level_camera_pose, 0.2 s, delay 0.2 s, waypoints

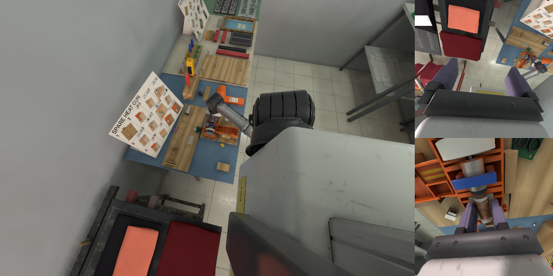R 38 797 453, -1 100 0, -97 -1 23, 31. L -310 190 -121, 0 100 0, 17 0 98, 94. Base. Head -80 69. Camera 1711, 0 93 36, 100 0 0
R510699363499600500403499523031 L423548220500600500517500598094 B500500500 E500500

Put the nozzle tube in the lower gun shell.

R509693364499600500403499523057 E505500
